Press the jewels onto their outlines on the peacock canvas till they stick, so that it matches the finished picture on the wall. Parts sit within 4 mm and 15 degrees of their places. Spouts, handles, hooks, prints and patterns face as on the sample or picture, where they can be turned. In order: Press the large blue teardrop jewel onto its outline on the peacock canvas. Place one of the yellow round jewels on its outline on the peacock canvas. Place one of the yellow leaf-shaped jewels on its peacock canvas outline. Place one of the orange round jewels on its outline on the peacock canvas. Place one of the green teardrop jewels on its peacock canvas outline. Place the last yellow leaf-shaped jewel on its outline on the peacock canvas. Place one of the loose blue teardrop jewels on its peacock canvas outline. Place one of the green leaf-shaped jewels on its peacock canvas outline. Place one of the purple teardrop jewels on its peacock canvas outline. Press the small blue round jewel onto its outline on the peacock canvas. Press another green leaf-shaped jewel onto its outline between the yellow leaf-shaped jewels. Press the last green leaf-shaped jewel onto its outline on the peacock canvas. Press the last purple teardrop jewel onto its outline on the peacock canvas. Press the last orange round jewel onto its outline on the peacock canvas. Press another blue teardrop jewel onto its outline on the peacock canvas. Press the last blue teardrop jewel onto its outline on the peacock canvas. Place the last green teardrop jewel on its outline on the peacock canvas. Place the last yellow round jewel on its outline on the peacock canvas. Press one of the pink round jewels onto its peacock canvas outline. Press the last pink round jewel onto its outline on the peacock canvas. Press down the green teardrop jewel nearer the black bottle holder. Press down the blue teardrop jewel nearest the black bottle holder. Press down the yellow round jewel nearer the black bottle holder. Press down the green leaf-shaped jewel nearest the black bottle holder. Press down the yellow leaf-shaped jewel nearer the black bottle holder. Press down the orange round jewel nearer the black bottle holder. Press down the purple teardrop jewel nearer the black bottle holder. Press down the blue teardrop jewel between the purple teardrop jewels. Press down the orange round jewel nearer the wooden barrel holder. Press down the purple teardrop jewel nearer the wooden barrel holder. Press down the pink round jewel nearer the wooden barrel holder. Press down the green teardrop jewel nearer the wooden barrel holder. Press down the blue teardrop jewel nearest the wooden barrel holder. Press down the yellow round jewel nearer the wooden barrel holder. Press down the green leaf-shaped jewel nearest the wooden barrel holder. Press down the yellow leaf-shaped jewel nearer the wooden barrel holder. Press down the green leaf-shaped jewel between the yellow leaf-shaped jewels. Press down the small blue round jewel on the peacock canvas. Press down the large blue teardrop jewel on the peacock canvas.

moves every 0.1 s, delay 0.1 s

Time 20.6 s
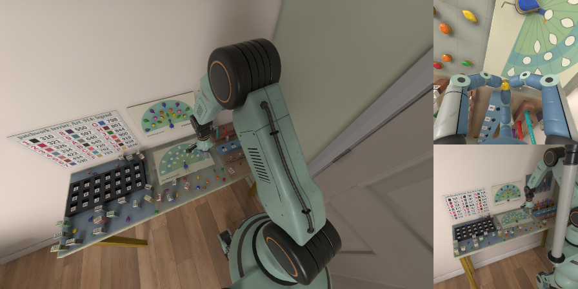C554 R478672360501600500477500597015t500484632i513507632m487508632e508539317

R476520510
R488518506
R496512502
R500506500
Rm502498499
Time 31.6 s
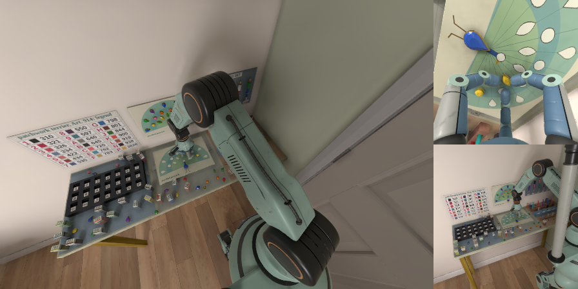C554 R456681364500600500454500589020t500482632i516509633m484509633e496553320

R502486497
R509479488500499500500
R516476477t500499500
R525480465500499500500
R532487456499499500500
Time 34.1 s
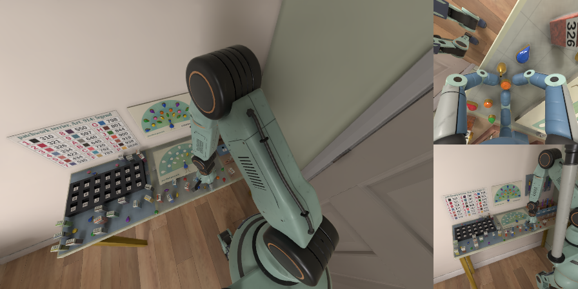C554 R487686323500600500449500586026t500479632i518511632m481511632e502537311

hold
hold
R500502500t500505501i496498501m504498501
R500501500
hold
R500501500t500504500i496497500m504497500
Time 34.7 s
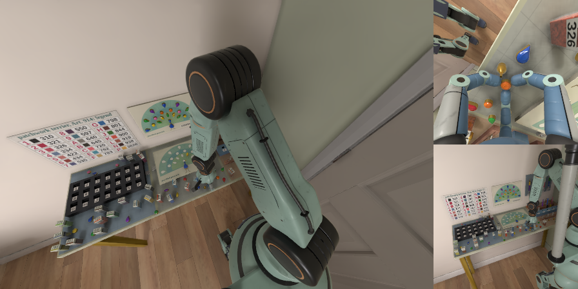C554 R487686323500600500449500586019t500483633i515509633m484509633e502537311

Rt500500499i498499499m502499499
Rt500502498i496498497m504498497
Ri497498498m503498498
R500499500
R500493500
R500486500i497499499
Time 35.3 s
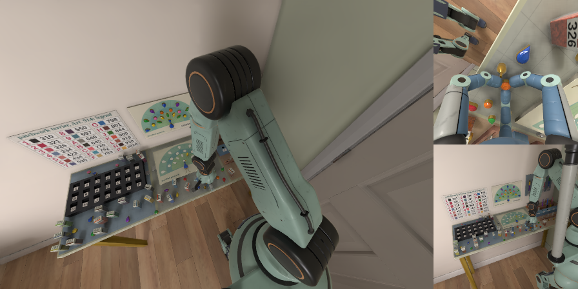C554 R487685323500600500449500586015t500485632i513507632m486507632e503536310

R499475501
R495466505
R487468512
R478476520
R469487529
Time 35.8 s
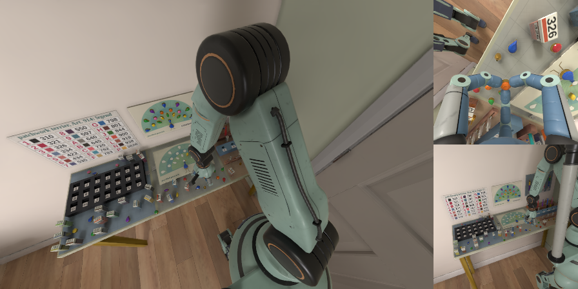C554 R481669329500600500449500586015t500485632i513507632m486507632e509527303

R462495536
R458500540
R456501541500501500500
R456502541
R457504541
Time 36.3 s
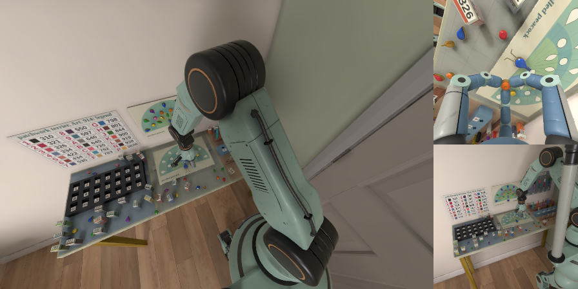C554 R460669347500600499450501587015t500485632i513507632m486507632e500539310

R460509538
R465514533
R474518525
R483520516
R492517508
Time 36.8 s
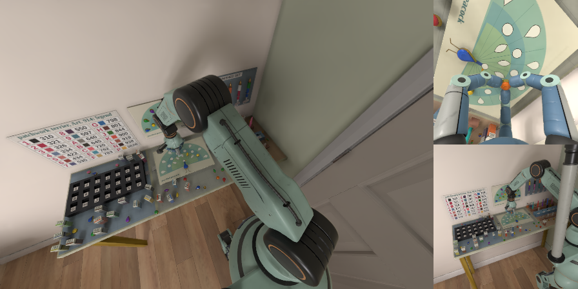C554 R441677365501600499450501587015t500485632i513508632m486507632e490558318

R497512503
hold
R500502500
Rt500501500i498498498
hold
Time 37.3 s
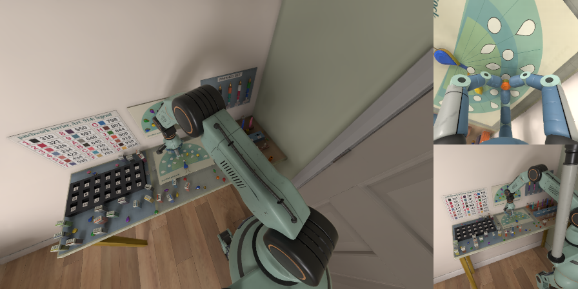C554 R440680366500600500450500587015t500485632i513507632m486507632e489561319

hold
R500502500
R500504501
R500508501
R500511500
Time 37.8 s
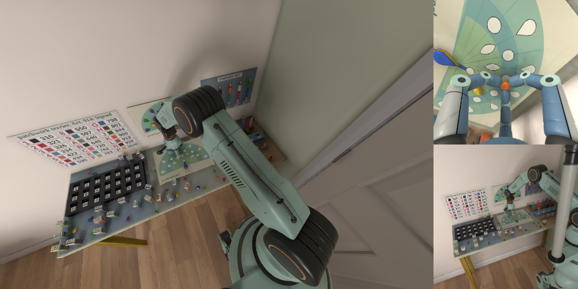C554 R440681366500600500450500587015t500484632i513507632m486507632e489562320

R500510500
R500506500
hold
hold
R500501500i499499500m501499500
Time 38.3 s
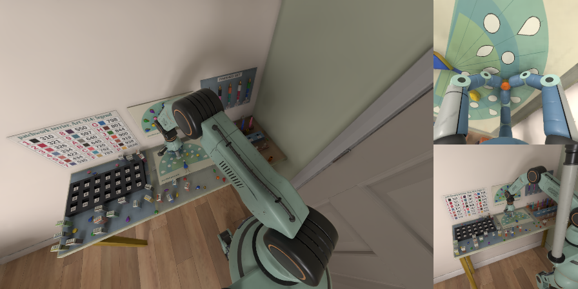C554 R440684366500600500450500587014t500485632i513507631m487507632e488564320

R500500500t500500501i499500500m500499500
Rt500498500i502501500m498501500
R500499500t500498500
R500495499
R500490499t500499500
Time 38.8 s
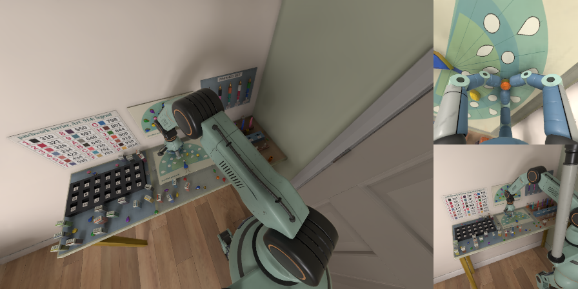C554 R440683366500600500450500587018t500482632i515508632m485508632e488563320

R500492500t500499500i501501500m499501500
R500496501i501501501m499501501
hold
R500499500i501501501
hold
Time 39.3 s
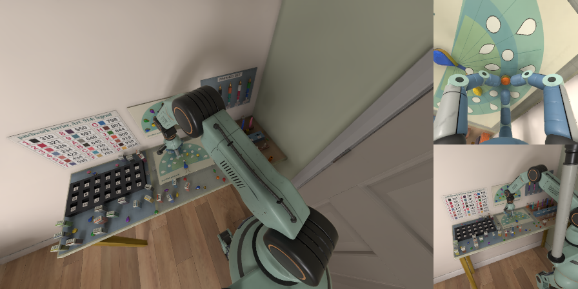C554 R440681366500600500450500587021t500482632i516509632m484509633e489561320

Rt500499501
R500499500t500496501i503502500m497502500
R501495500
R504488498500501500500
R513481495500504500500m499501500
R524477491500507500500
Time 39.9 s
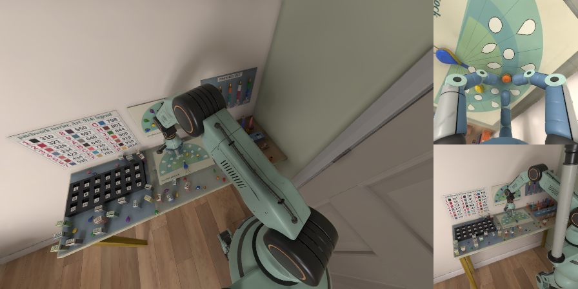C554 R442677365500600500452500587028t500478633i519511633m481511633e491556318

R537481486500510500500
R546487482499513500500
R550492480499514500500
R551495480500514499500
R551498480500515499500
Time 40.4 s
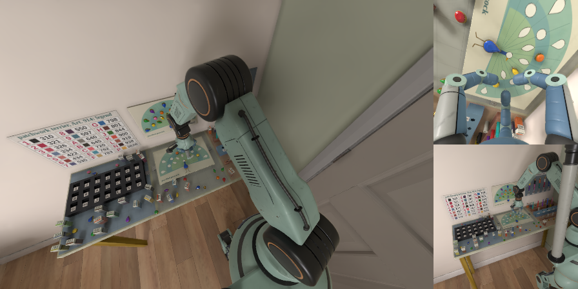C554 R465669357499600500472500596028t500478633i519511633m481511633e505538313

R552500480499515499500
R551501481499514499500
R550501481499514499500
R547503481500514500500
R542505483500512500500
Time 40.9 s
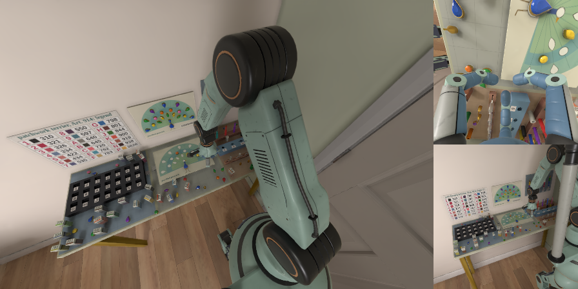C554 R493669347499600500500500600028t500478633i519511633m481511633e518529310

R533508487499509499500
R524511491500507499500
R513511495500504499500
R506508498
R502505500
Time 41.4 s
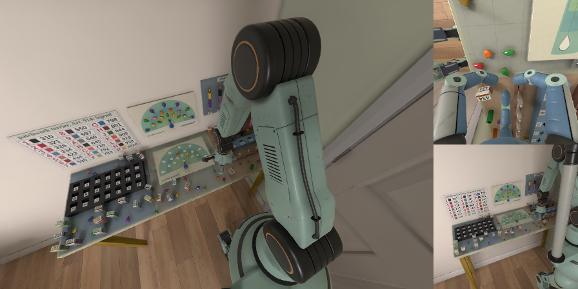C554 R507674341500600500514500599028t500478633i519511633m481511633e521529313

hold
R500501500
hold
hold
hold
R500506500
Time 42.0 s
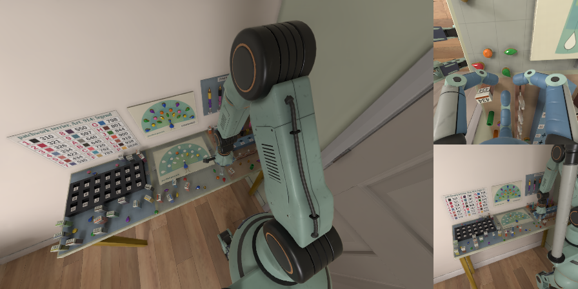C554 R507675341500600500513500599028t500478633i519511633m481511633e521530314

R500513500
R500520500
R499523500
R500519500
R500511500
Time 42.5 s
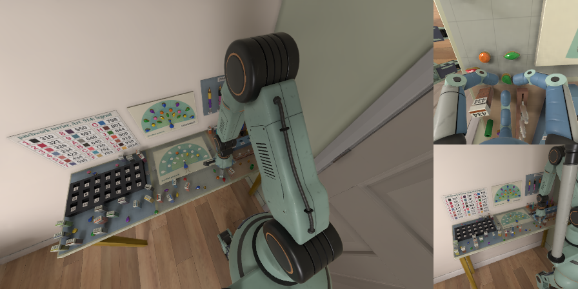C554 R507685341500600500513500599028t500478633i519511633m481511633e518537320

R500505500
R500503500
hold
hold
R500501500t500505500i496498500m504498500
hold
